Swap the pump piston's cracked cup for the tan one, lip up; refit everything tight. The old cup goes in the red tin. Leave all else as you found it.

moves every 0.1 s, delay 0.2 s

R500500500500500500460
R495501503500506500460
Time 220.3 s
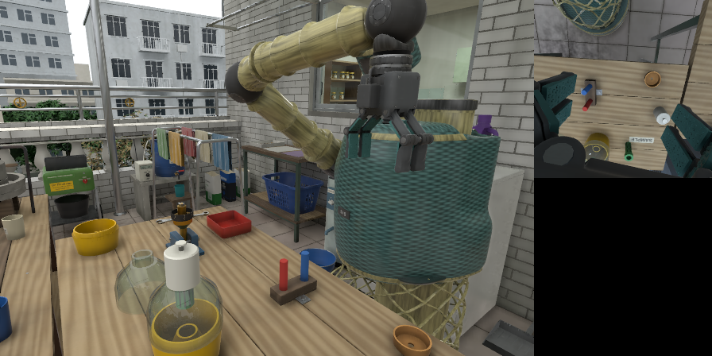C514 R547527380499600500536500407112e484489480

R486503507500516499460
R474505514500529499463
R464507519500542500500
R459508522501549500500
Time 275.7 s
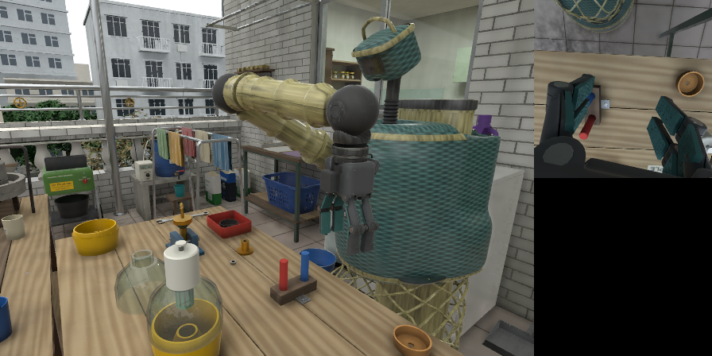C514 R537562383500600501535501406080e475497485

R532504457
R529517462
R523530470499499500500
R513534482e507524478
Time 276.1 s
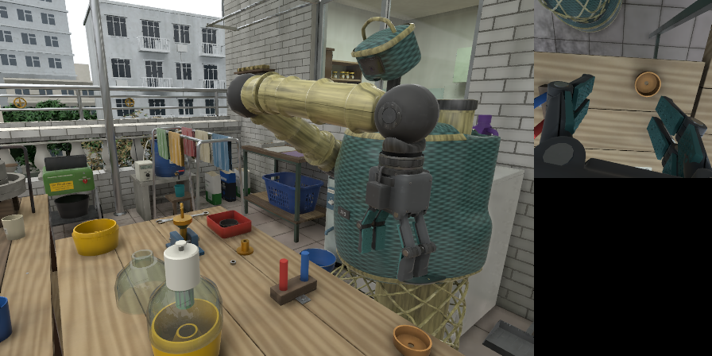C514 R551563364500600501536501407080e488499466

R504530492e494529488
R499517499e492521495
Re496508499
hold
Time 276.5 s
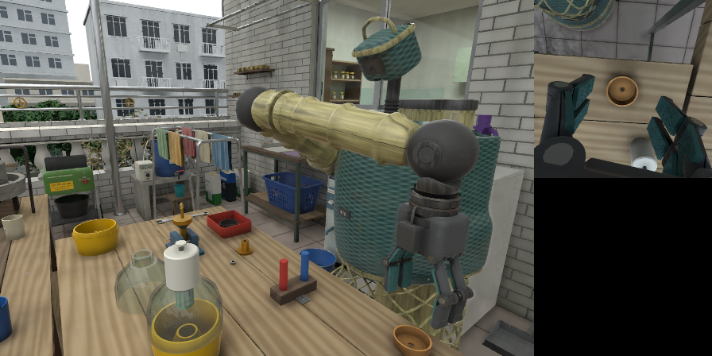C514 R558576355500600501537501407080e492509455

R500500500
hold
R500500500
hold
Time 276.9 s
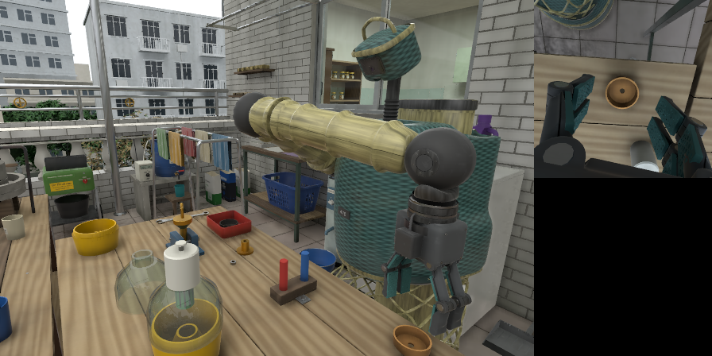C514 R558578355500600500537500407080e491511455

hold
R499500500
hold
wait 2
R499511500500500500492
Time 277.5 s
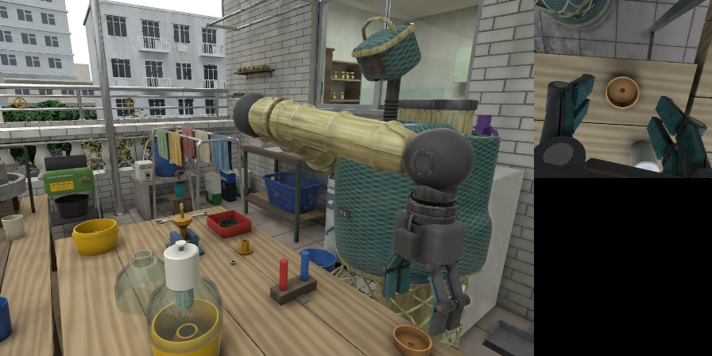C514 R557578355500600500537500407080e491511455

R498523499
R499528499
R499527499
R500522500
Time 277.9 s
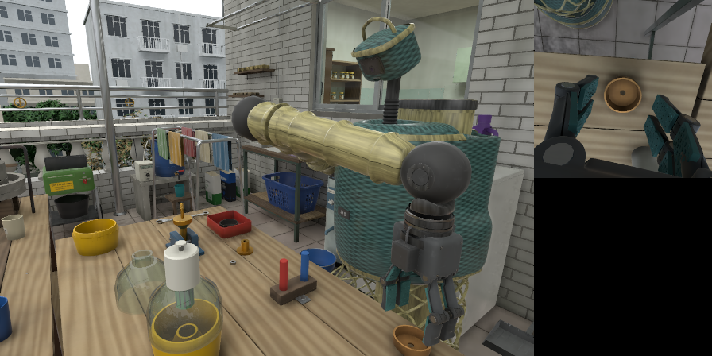C514 R557584355500600500537500407072e491513455

R500518500
R500510500
hold
hold
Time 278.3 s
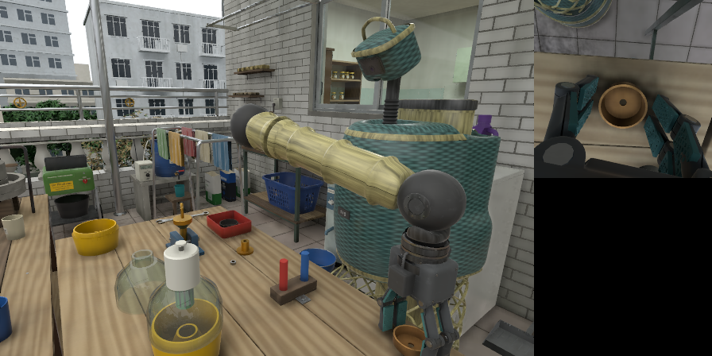C514 R556593355500600500537500407072e490518453

R500499500500500500478
R500500500
hold
hold
hold
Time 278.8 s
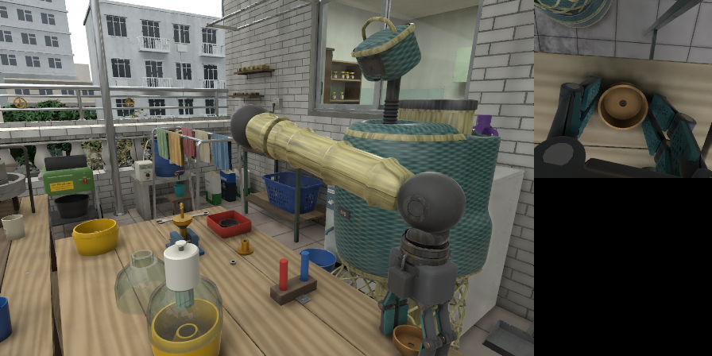C514 R556593355500600500537500407056e490518453

hold
hold
hold
R500486500
R500469500
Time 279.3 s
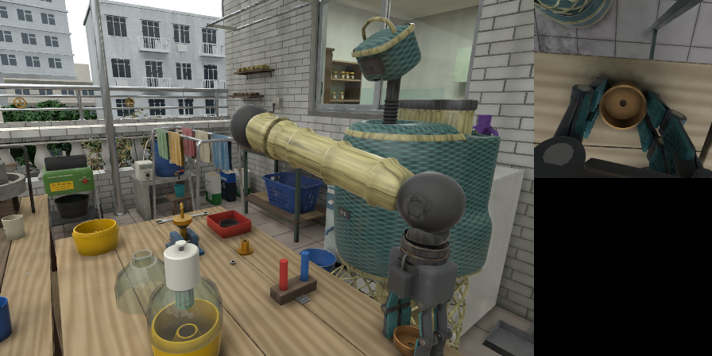C514 R556593355500600500537500407052e490518453

R500455500
R500450501
R496448502
R491450506
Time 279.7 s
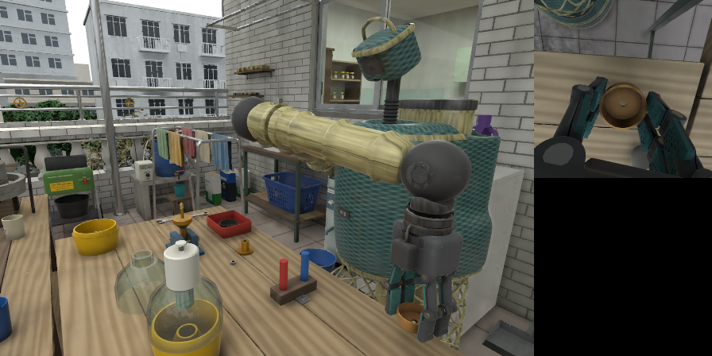C514 R556579355500600500537500407052e491513455

R480457513
R469467520
R460481525e475489533
R457492527e472495535
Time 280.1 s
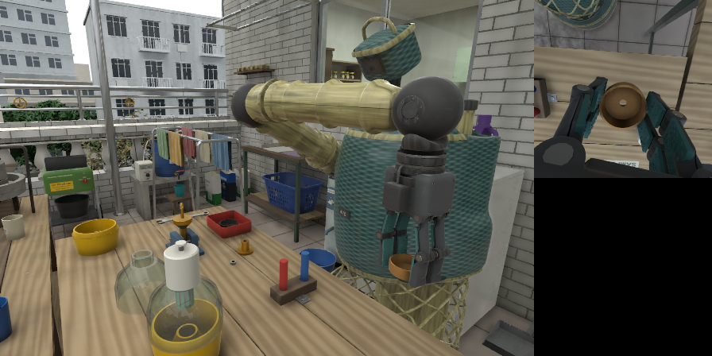C514 R551559359500600500537500407052e490505460

R456498528
R454501529
R454501529
R455500529500500501500
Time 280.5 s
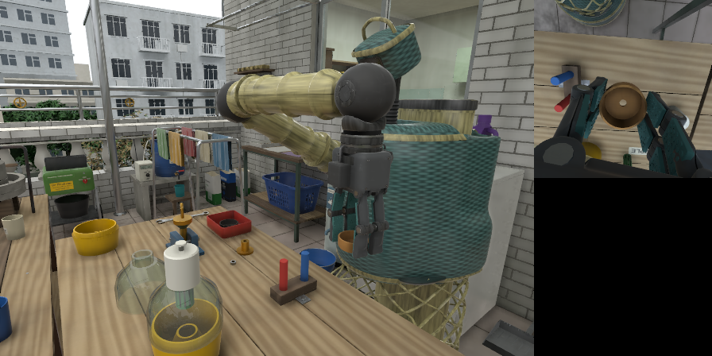C514 R532556371501600500537500407052e478503475

R456500529
R456500529
R455500528
R455500528
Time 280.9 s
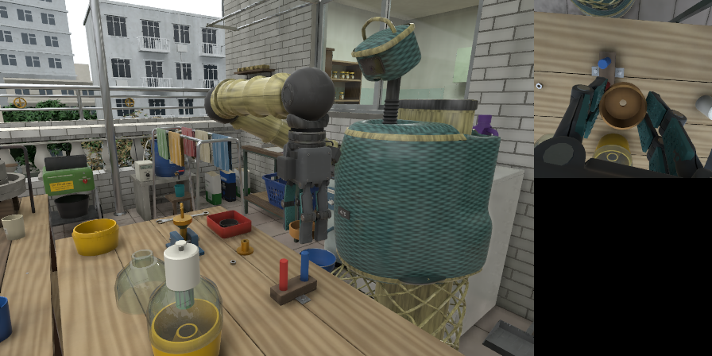C514 R513556384500600499537499407052e466505492

R456500529
R455500529
R455500529
R455500528
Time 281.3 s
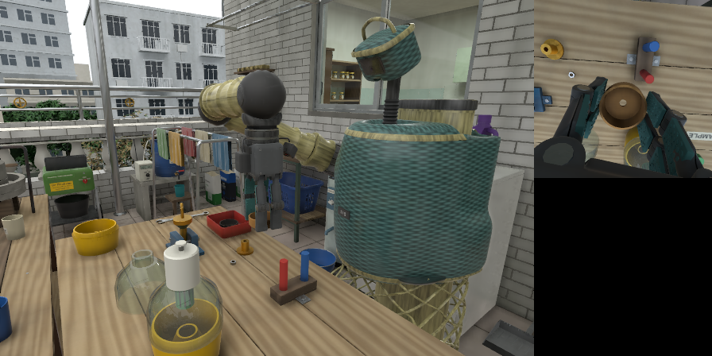C514 R494556396500600499537499407052e458507508

R455500528
R455500529
R455501529
R455500529
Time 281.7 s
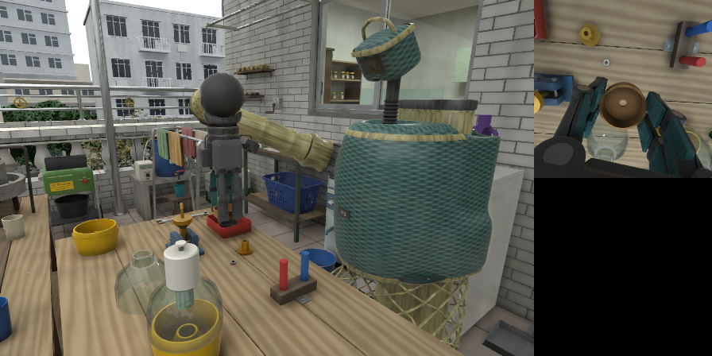C514 R474556408500600500537499407052e452511524

R455500528
R456500528
R455500529
R457500528e496510526
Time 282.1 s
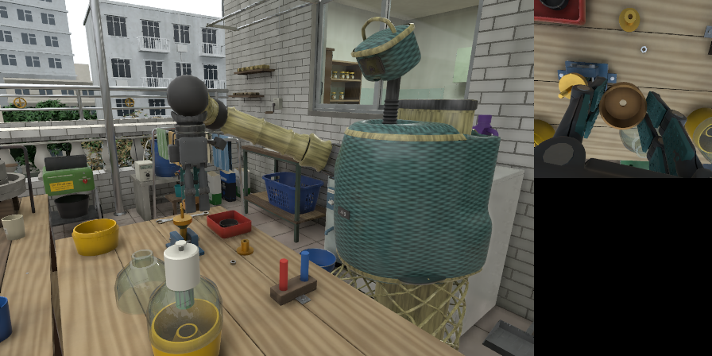C514 R455556421500600500537499407052e449514538

R464500523
R473501517
R486500508
hold
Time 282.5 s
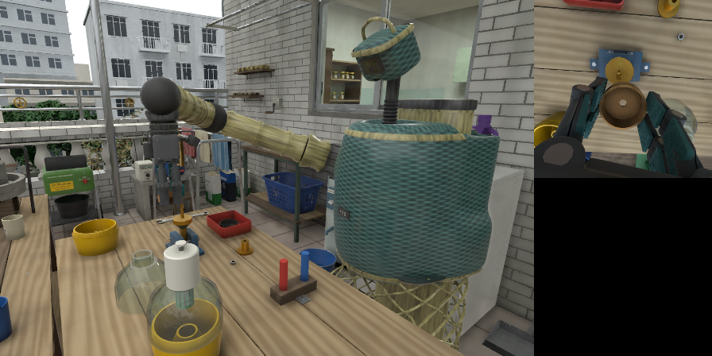C514 R438556432501600500537499407052e448518550

hold
hold
hold
hold
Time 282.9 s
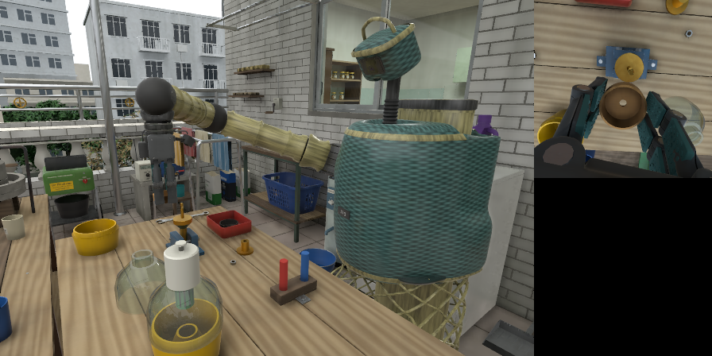C514 R436556434500600500537500407052e448518551

R508501503
R516502507
R519502508
R518502507
R513505505
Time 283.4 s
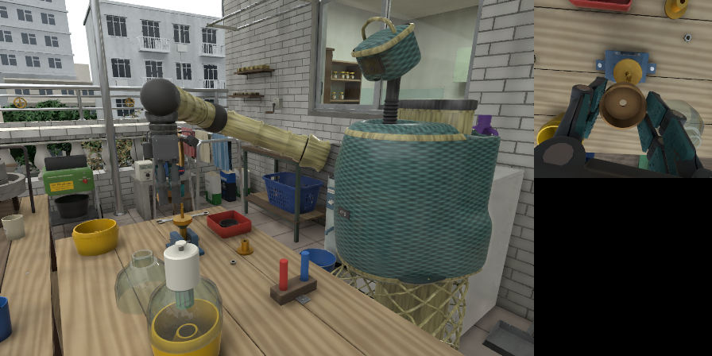C514 R439557435500600500537500407052e448518553

R507507503
R502508501
R501507500
hold
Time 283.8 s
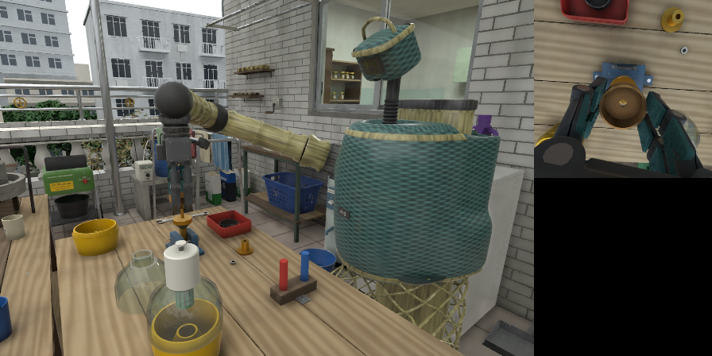C514 R444559437500600500537500407052e448518556

hold
hold
R500508499
R500515499
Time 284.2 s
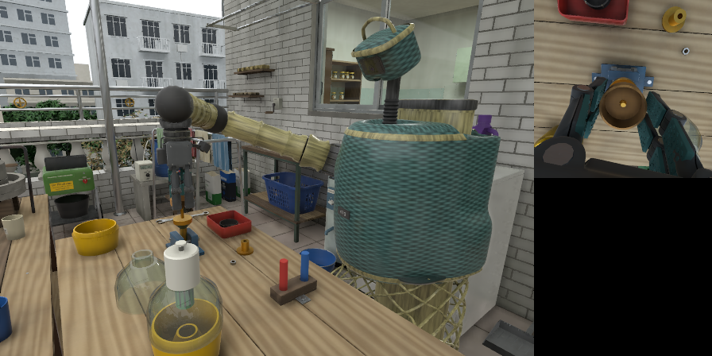C514 R444561437500600500537500407052e448519556

R500518500
R500515500
R501511500
R500508500
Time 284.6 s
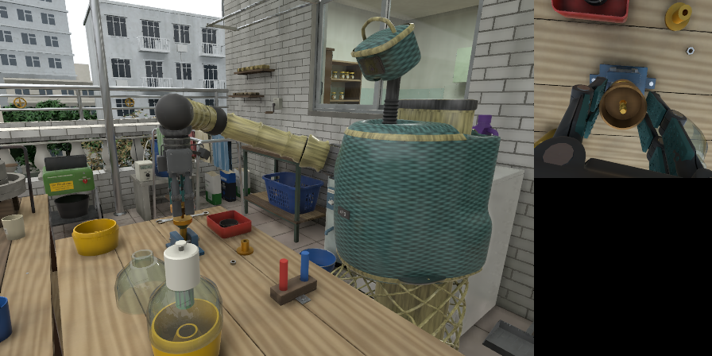C514 R444566437500600500537500407052e447521556

R500505500
hold
hold
R500500500
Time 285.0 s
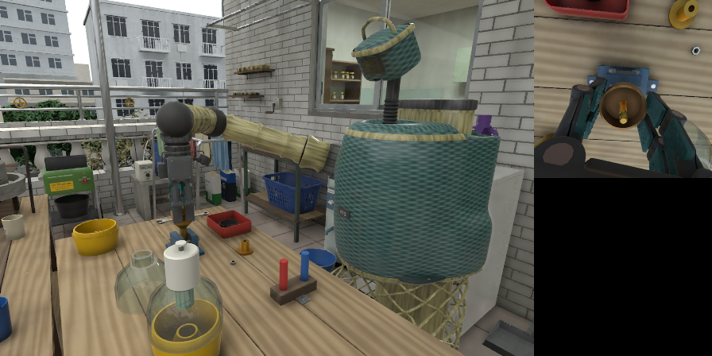C514 R444570437500600500537500407052e447523557

R500500500500500500518
hold
hold
R501499500
hold
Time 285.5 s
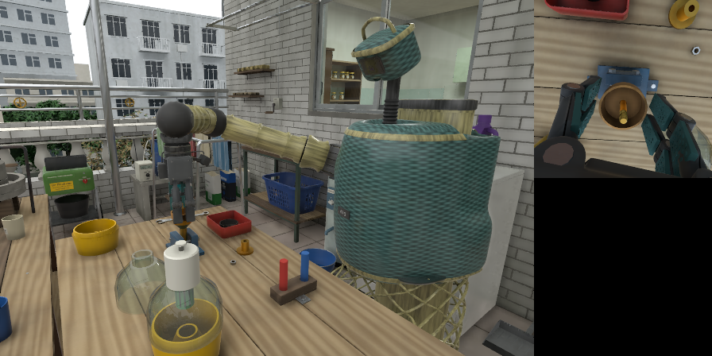C514 R444570437500600500537500407070e447523557

hold
hold
R500485500e501496499
R501471500e503490498
R505467499
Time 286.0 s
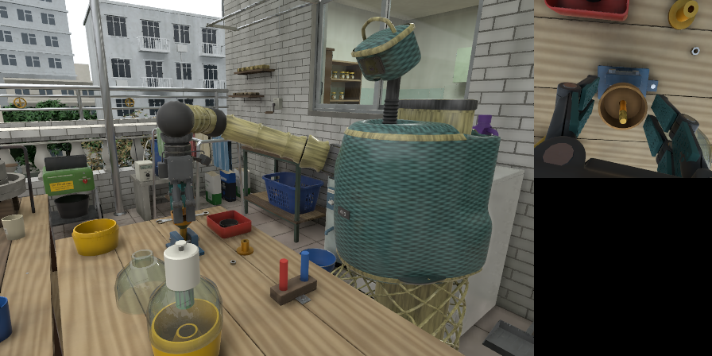C514 R445570437500600500537500407070e447523557

R512473499500500500485
R525485499
R539494499
R548498499
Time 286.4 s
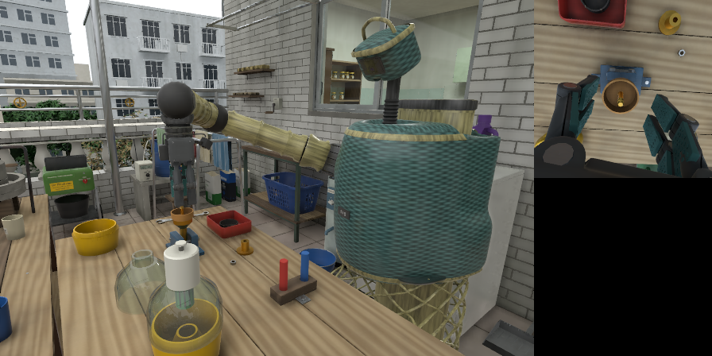C514 R447558437500600500537500407069e448518556

R553501498
R554508499e501496491
R551516499e499501490
R539531499
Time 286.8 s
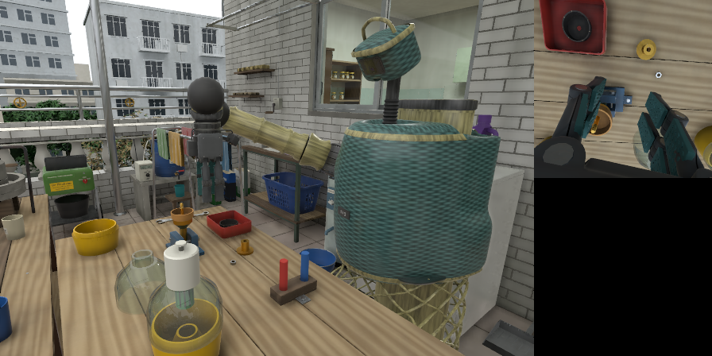C514 R466556437499600500537500407055e450513555

R527542499
R514542500
R505533500
R501518500
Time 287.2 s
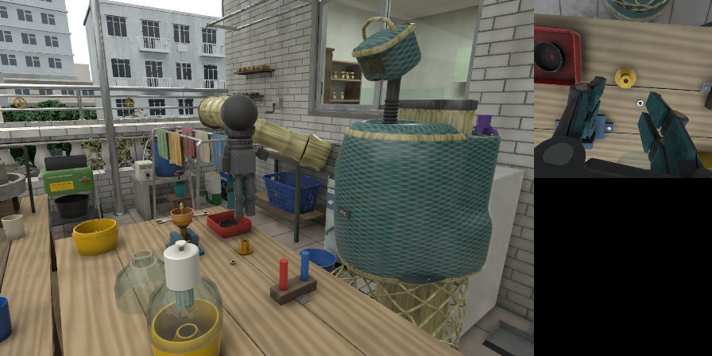C514 R483568436499600500537500407055e449516551

hold
R500500500
hold
R500501500500500500479
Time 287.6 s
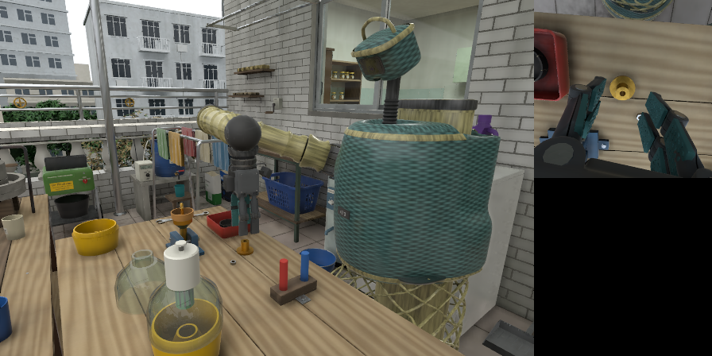C514 R484577436500600500537500407055e447520550

R500509500
R500517500
R500520500
R500519500e497512497
